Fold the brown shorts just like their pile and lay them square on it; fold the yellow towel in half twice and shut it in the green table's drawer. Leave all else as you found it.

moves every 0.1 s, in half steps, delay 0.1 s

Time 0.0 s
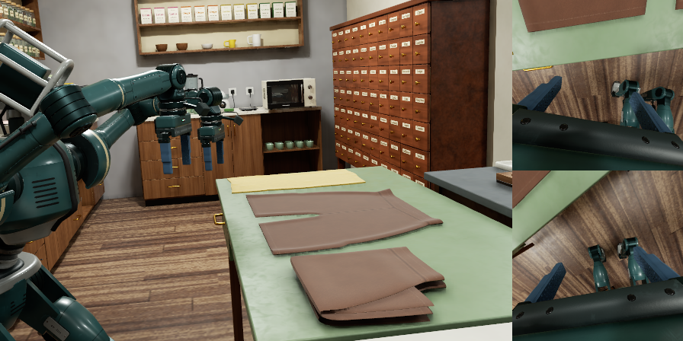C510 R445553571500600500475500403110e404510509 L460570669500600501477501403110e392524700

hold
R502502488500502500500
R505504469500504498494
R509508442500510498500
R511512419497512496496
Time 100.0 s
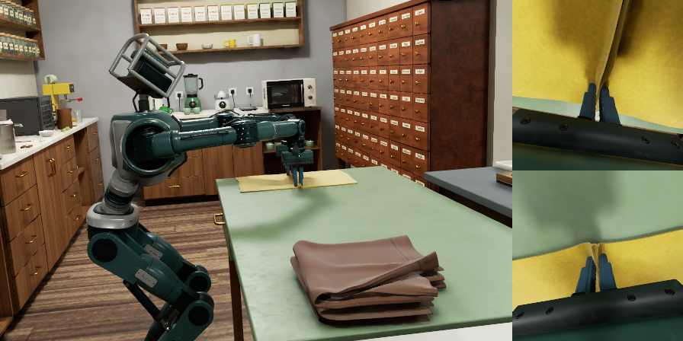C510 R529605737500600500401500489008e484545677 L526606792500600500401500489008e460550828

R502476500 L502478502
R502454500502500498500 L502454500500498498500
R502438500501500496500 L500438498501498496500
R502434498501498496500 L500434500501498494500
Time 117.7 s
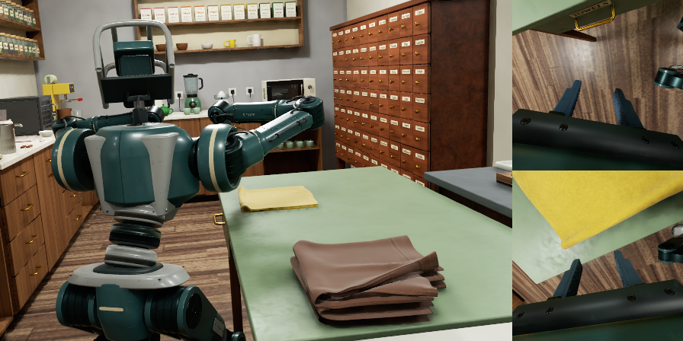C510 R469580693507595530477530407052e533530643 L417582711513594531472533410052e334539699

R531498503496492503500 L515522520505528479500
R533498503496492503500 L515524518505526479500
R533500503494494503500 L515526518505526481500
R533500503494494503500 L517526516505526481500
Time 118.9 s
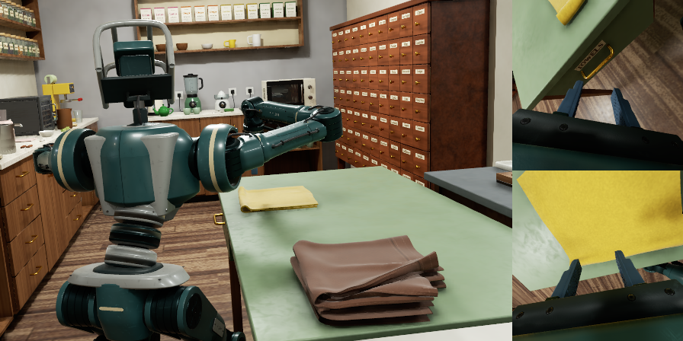C510 R492579695497598520492520402055e544537629 L426600721566573516446561442046e318560691

R539502502493492497500 L513534508521518480500
R539502502493494497500 L515538506521520480500
R538502500494494499500 L515540506521518480500
R541502502494492499500e504496487 L517540505521518480500
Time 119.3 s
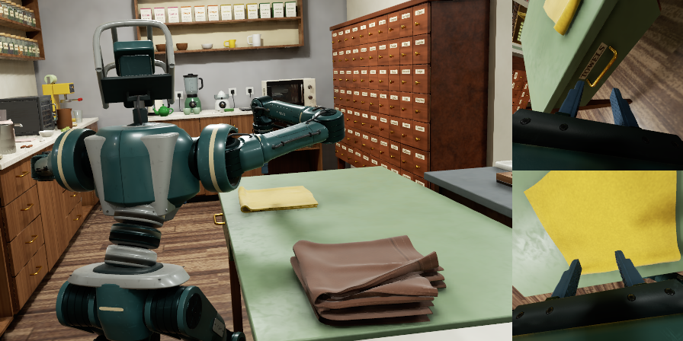C510 R500579695498599516498516401055e545538627 L429607723578561516449576460043e316566688

R545502503493492497500e503498491 L517538505521518480497
R549502504493492497500e503504493 L519538507521518480500
R555506503491492497500e505506491 L523538506521518480497
R567508503489488498500 L533536507521514478500
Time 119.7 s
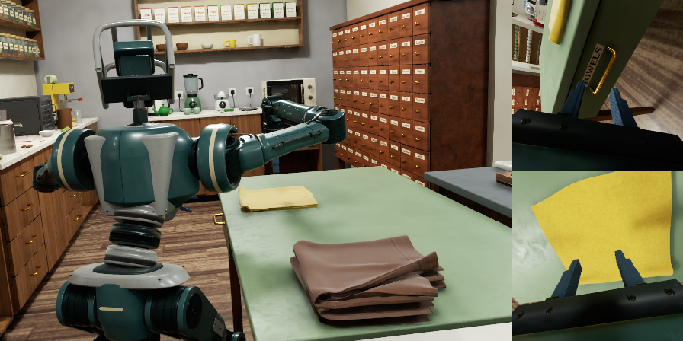C510 R509580695498599511503511401055e545538625 L433616724587547513456587479040e318576686

R574510504488486498500 L540534508520508474500
R568512505488488498500 L537528506517504477500
R553512504491490497500 L529520503512502484500
R529506501 L517510503
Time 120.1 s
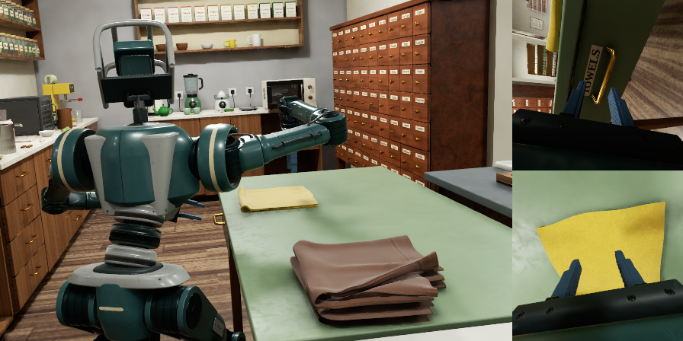C510 R523582696499600502512502401055e546539624 L440624725594531511469595494037e325593681

R510502500 L506504501504500497500
R502500500500500498500
R500500500
hold
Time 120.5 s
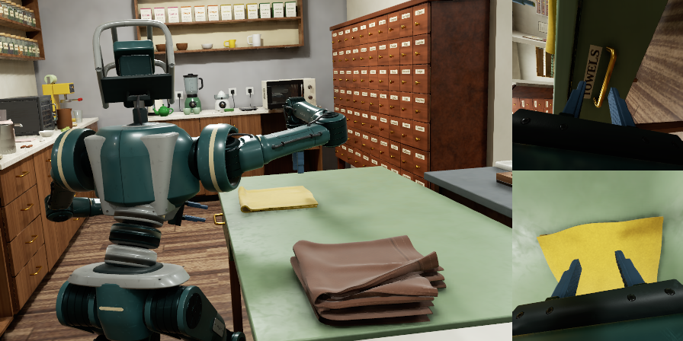C510 R527583697500600500515500401055e546540624 L442625726595528512473596497037e327597680

hold
hold
L500498500
hold
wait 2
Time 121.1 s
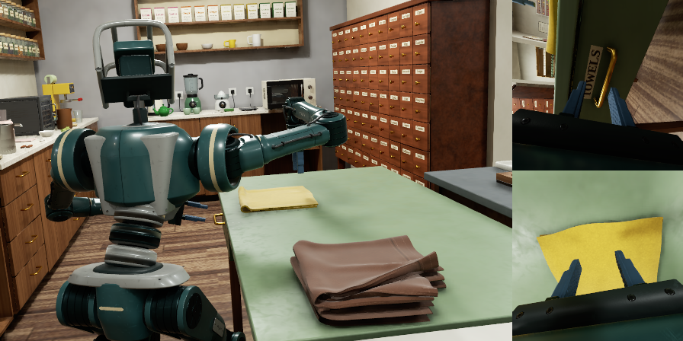C510 R527583697500600500515500401055e546540625 L442625726595528512473596497037e327597680

L502506500
L504514499500500498500
L508520499499500496500e518532483
L512522500499500496500e523540478
L516520499499500496500e525536480
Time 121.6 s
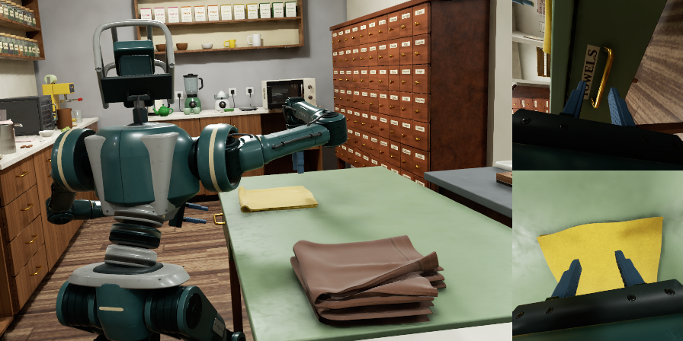C510 R527583697500600500515500401055e546540625 L443627725596526512474596497037e329600678

L518514499501500496497e524526486
L520512501e521516495
L523510502e521510503
L525508502e523506506
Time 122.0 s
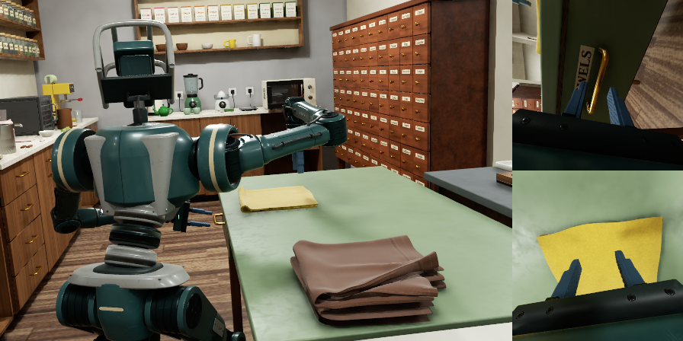C510 R527583697500600500515500401055e546540625 L447631725596524512476597497034e334606675

L527506504
L525504504
L519502503
L509500503
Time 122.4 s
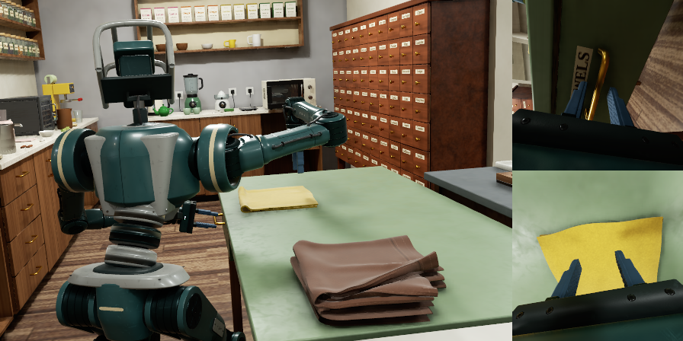C510 R527583697500600500515500401055e546540625 L452632726596524512476597497034e339607676

hold
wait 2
L500500500500500500466
hold
hold
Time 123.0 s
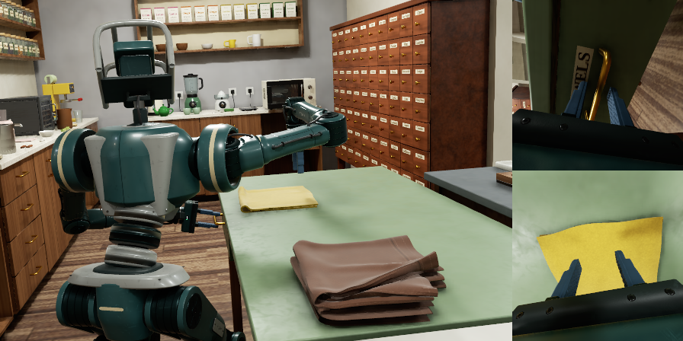C510 R527583697500600500515500401055e546540625 L453632726596524512476597497033e340608677

hold
hold
hold
hold
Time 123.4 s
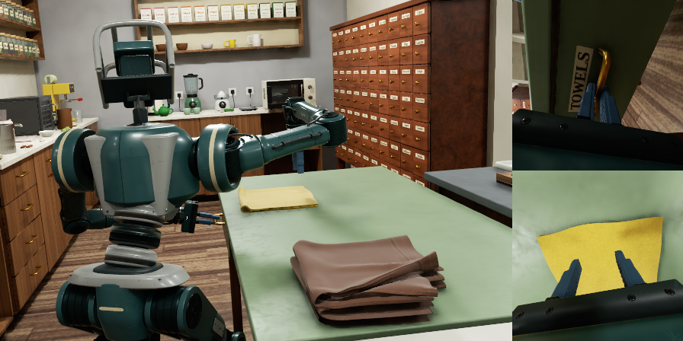C510 R527583697500600500515500401055e546540625 L453632726596524512476597497010e340608677

hold
L498500498
L494500499
L489500498
L486500498
L486500498
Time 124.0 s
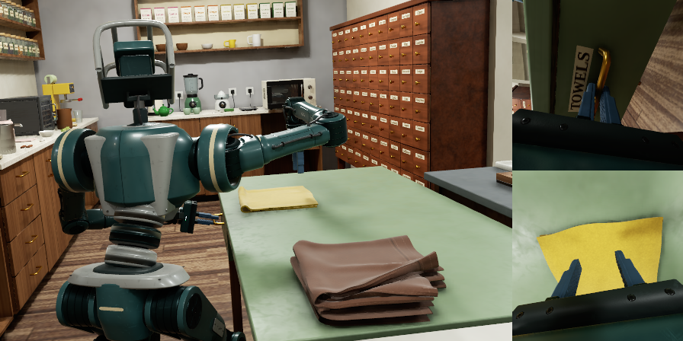C510 R527583697500600500515500401055e546540625 L452632726596524512476597497010e340608676

L488500498
L488500498
L488500498
L489500498
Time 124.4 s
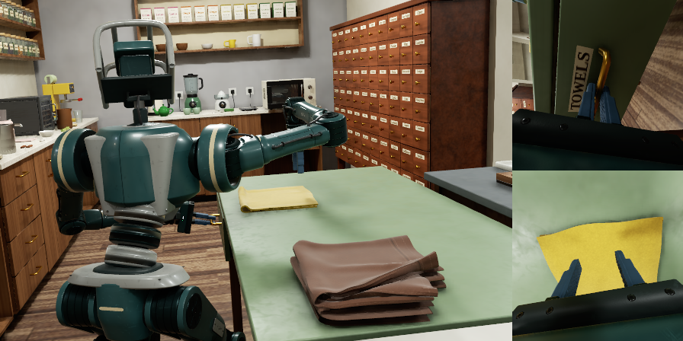C510 R527583697500600500515500401055e546540625 L450632726596524512476597497010e337608675

hold
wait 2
L496500499
L489500498
L479500497
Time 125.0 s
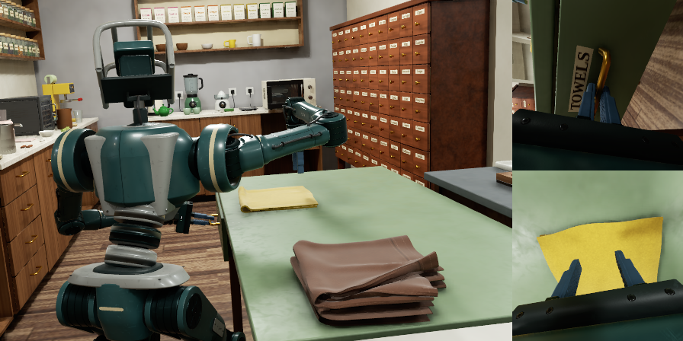C510 R527583697500600500515500401055e546540625 L448632726596524512476597497010e336608675

L471500497
L467500495
L465500496
L465500496
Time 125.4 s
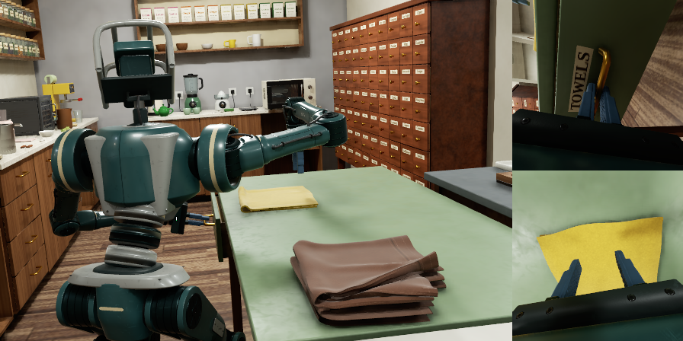C510 R527583697500600500515500401055e546540625 L443632725596524512476597497010e332607672

L465500496
L467500495
L467500495
L465500496
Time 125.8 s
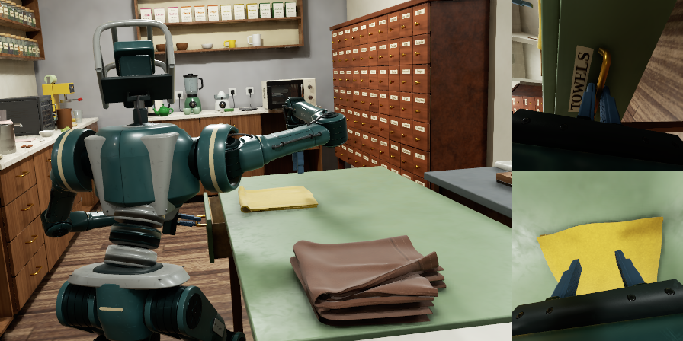C510 R527583697500600500515500401055e546540625 L436632724596524512476597497010e327607669

L465500496
L465500496
L467500495
L465500496
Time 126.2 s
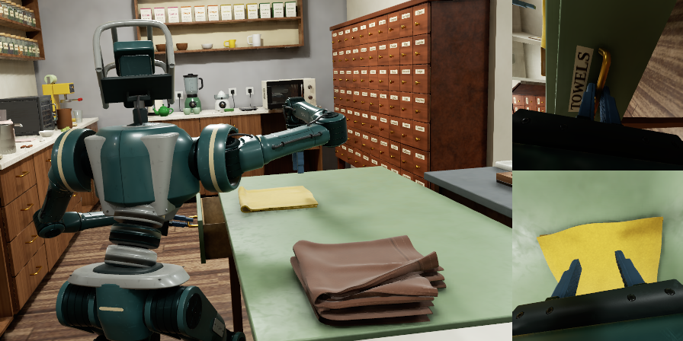C510 R527583697500600500515500401055e546540625 L428632723596524512476597497010e322606666

L465500496
L465500496
L467500495
L467500495
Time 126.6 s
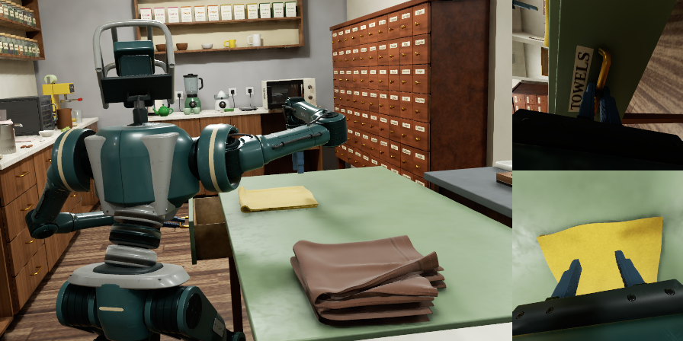C510 R527583697500600500515500401055e546540625 L421632722596524512476597497010e318606662

L465500496
L465500496
L465500496500498502500
L471500497
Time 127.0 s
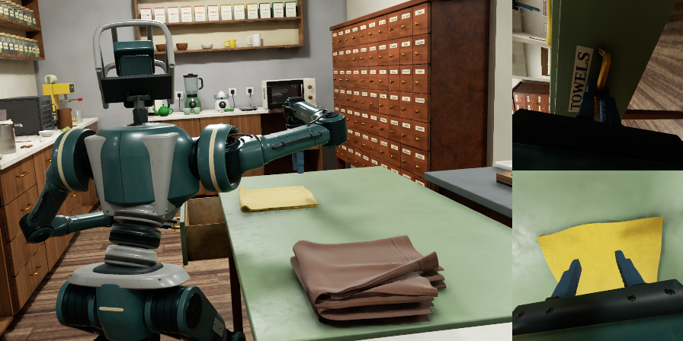C510 R527583697500600500515500401055e546540625 L414632721596524512476597497010e316607656

L477500496
L486500498
hold
hold
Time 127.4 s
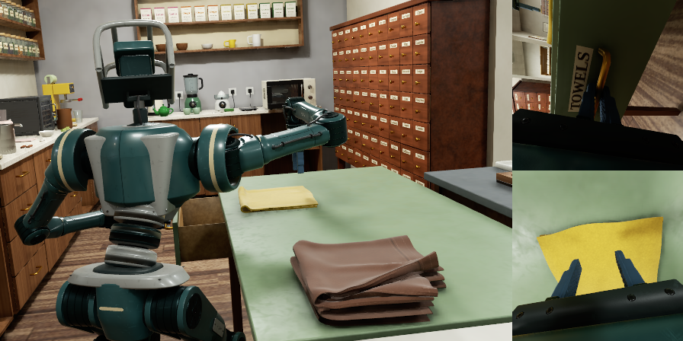C510 R527583697500600500515500401055e546540625 L409632721596525512475597497010e315607653

hold
L496500499e516520483
L492500499e517522479
L489500498e508512485
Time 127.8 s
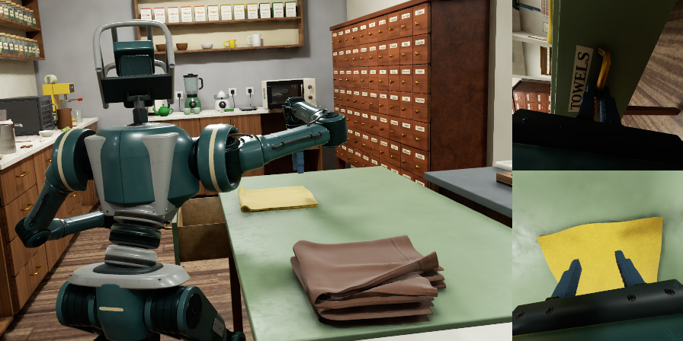C510 R527583697500600500515500401055e546540625 L408632721596525512475597497010e316609651

L488500498e500504490
L488500498e500506490
L488500498e502506489
L488500498e502504489
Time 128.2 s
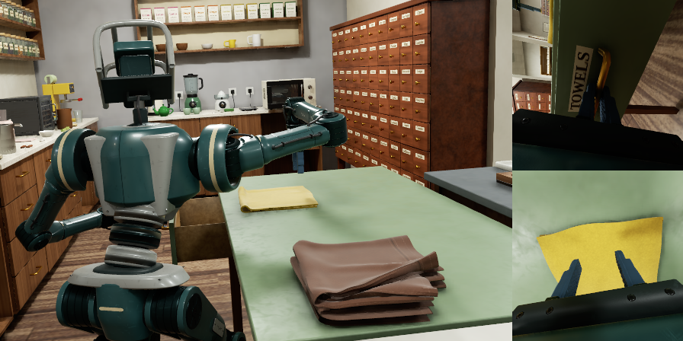C510 R527583697500600500515500401055e546540625 L406632720596525512475597496010e317611649

L488500498e502504489
L488500498e502506489
L488500498e502506489
L488500498e503504491
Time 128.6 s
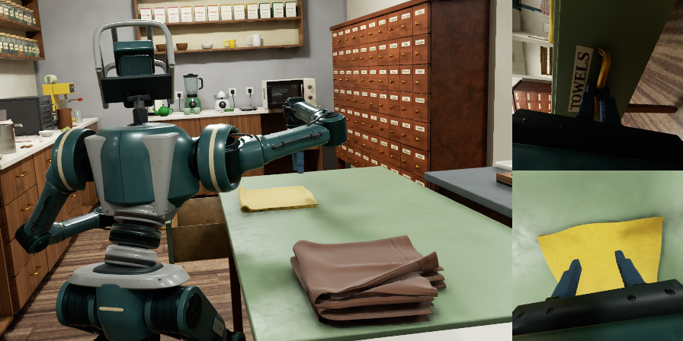C510 R527583697500600500515500401055e546540625 L403632720596525512476597496010e318612647

L488500498e503504491
L488500498e503506491
L488502498e505506491
L488502498e505506491
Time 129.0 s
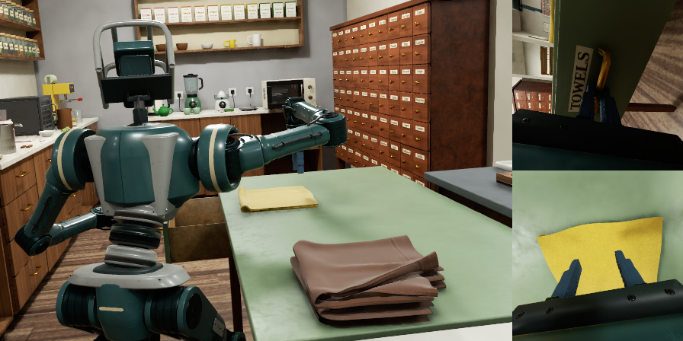C510 R527583697500600500515500401055e546540625 L401632720596525512476597496010e318613645

L488502500502500500500e505506491
L488502500e505506491
L488502500e505506491
L486502498e505506491
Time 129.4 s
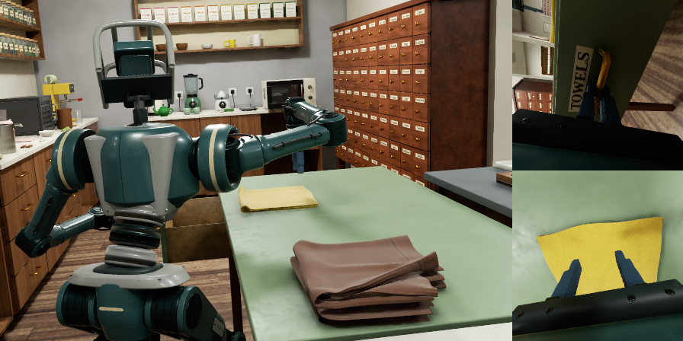C510 R527583696500600500515500401055e546540625 L399632719596524512476597497010e319614643

L488502498e505506491
L488502500e507504491
L488502500e507506493
L486502500e507506493
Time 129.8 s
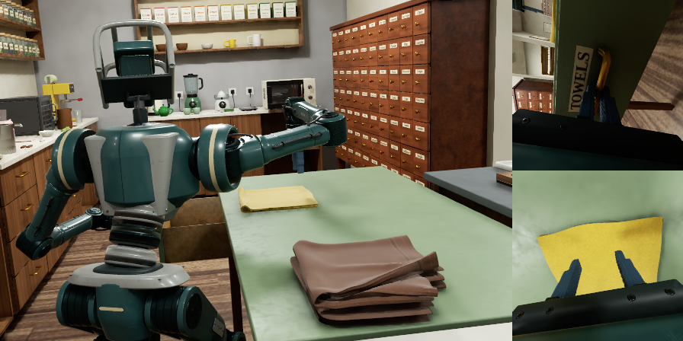C510 R527583697500600500515500401055e546540625 L396632719596524512476597497010e320615642

L488502500e505506493
L488502500e507506493
L488502500e507506493
L486502500e507506493
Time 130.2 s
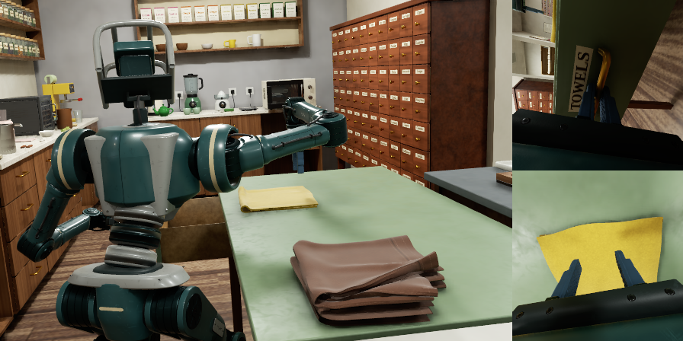C510 R527583696500600500515500401055e546540625 L394632719596524512476597496010e321616640

L486502500e507506493
L488502500e509506492
L488502500e509506494
L488502500e509506494
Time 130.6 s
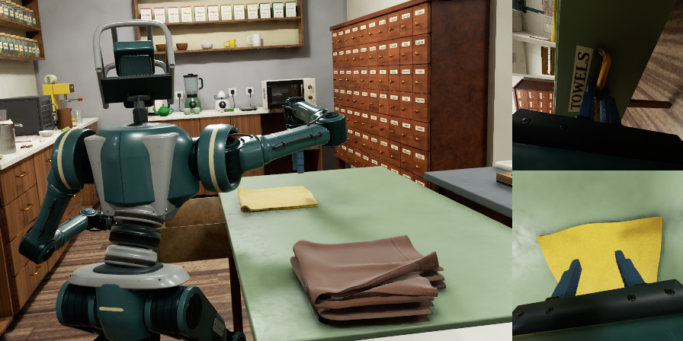C510 R527583697500600500515500401055e546540625 L391632718596524512476597496010e323618639

L486502500e509506494
L486504500e509506494
L486504500e509506494
L488504500e512506496
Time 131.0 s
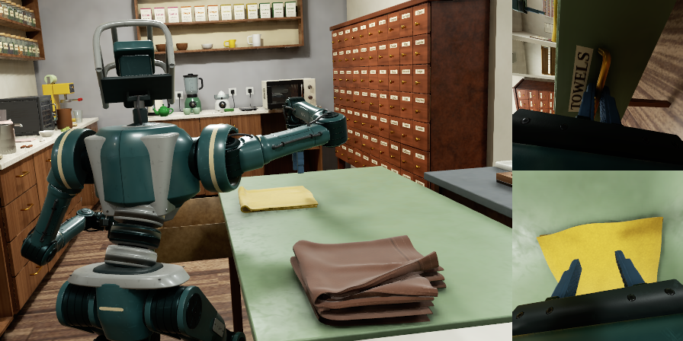C510 R527583696500600500515500401055e546540625 L389632718596524512476597496010e325619638

L488504500e512506496
L488504500e512508496
L486504500e512508496
L486504500e514508498
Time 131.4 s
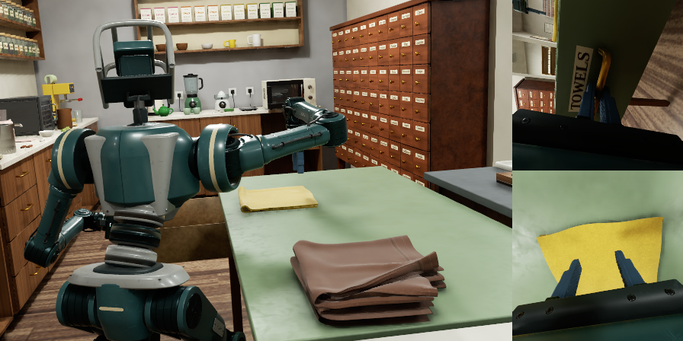C510 R527583696500600500515500401055e546540625 L387632718596524512476597496010e327620637

L488504500e516508497
L488504500e516508499
L488504500e516506499
L486504500e516506499
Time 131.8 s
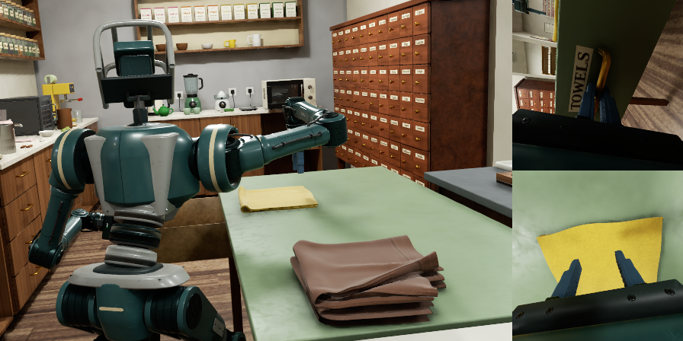C510 R527583696500600500515500401055e546540625 L384632717596524512476597496010e330622636

L486504500502500502500e518508501
L488504500e518508501
L488504502e523510502
L488504502e527510504
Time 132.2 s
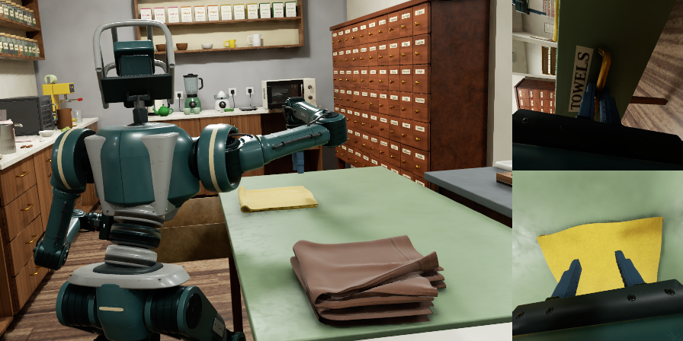C510 R527583696500600500515500401055e546540625 L381632717596524512476597496010e334623636

L486504500e529510503
L486506500e521506503
L488506500e510504500
L500500500500500500500
